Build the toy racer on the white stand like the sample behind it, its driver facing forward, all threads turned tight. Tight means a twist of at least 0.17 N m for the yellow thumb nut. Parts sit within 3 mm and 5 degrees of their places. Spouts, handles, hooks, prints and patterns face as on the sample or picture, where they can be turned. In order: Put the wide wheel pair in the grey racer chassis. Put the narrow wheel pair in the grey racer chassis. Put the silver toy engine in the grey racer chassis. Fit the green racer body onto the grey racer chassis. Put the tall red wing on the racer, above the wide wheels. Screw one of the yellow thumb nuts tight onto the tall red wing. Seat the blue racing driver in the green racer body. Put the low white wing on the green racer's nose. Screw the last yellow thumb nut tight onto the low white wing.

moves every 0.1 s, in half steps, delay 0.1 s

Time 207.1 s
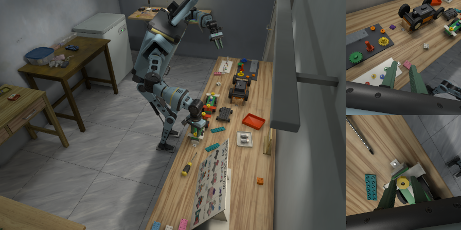C540 R526762518500600500416500554032e464690559 L595725737529572437409500459027e541678838

R500500500500394500500
R500500500500394500500
R500500500498394501500
R500500500498394501500
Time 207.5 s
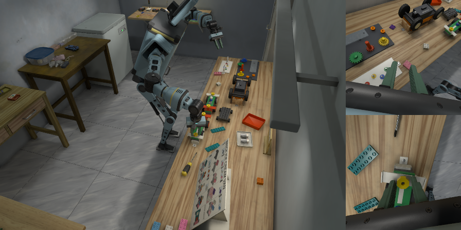C540 R527762518500600500402500479032e464690559 L595725737529572437409500459027e541678838

R500500500500394500500
R500500500500396500500
R500500500500394500500
R500500500500394500500
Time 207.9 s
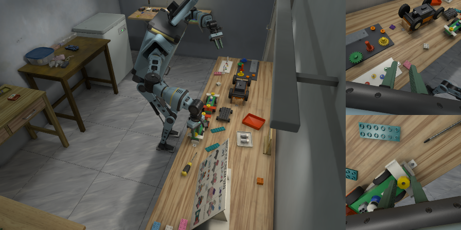C540 R526762518500600500455500411032e464691560 L595725737529572437409500459027e541678838

R500500500500396500500
R500500500499396498500
R500500500499394498500
R500500500498394501500
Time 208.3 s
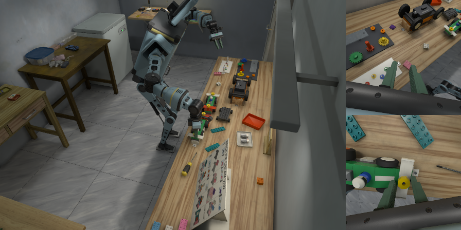C540 R527762518500600500521500402032e464691560 L595725737529572437409500459027e541678838

R500500500498394501500
R500500500500394500500
R499500498500394500500e502494499
R500500500500394500500
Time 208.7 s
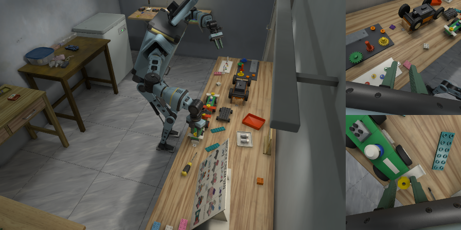C540 R526762518500600500584500446032e464690560 L595725737529572437409500459027e541678838

R500498500498394501500
R498502501498394501500
R500500500500396500500
R500500500500400500500
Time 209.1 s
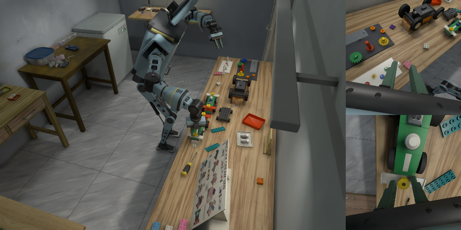C540 R526762518500600500595500531032e464690559 L595725737529572437409500459027e541678838

R500500500500422500500
R500500500498448501500
R500500500500474500500
R500500500500492500500
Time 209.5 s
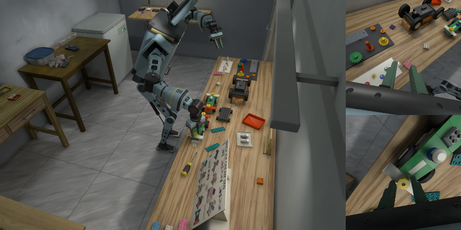C540 R526762518500600500580500560032e464690560 L595725737529572437409500459027e541678838

hold
R500500500500500500482
hold
hold
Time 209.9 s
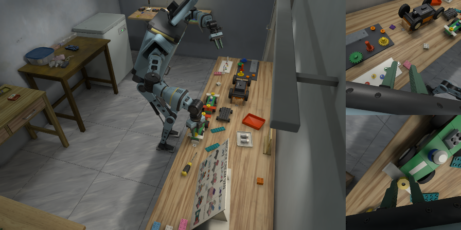C540 R526762518500600500580500560025e464690560 L595725737529572437409500459027e541678838

hold
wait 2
R500500500500546500500
R500500500500590500500
R500500500500606500500
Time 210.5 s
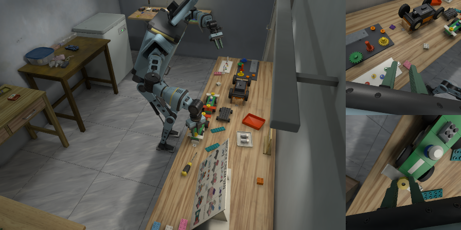C540 R526762518500600500598500522024e464690560 L595725737529572437409500459027e541678838

R500500500502608499500
R500500500502608499500
R500500500502610499500
R500500500502610499500
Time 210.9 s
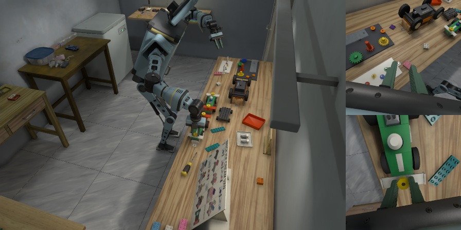C540 R527762518500600500583500444024e464690560 L595725737529572437409500459027e541678838

R500500500500608500500
R500500500500608500500
R500500500500608500500
R500500500500608500500
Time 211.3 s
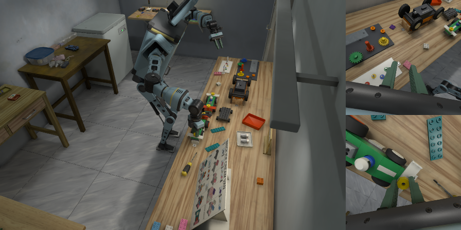C540 R527762518500600500527500404024e464691560 L595725737529572437409500459027e541678838

R498500501502608499500
R498500501502608499500
R498500501502608499500
R501500502502608499500e503492497
